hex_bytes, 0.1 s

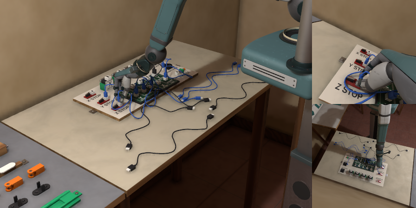R -142 818 1513, -23 95 -21, -71 -1 70, 0, tips 14 35 125, 16 56 126, 7 45 63. Base. Camera 867, 0 49 87, 100 1 0

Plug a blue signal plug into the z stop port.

7F5803802800800800FFF8038217F78097E27F1800800800800800800
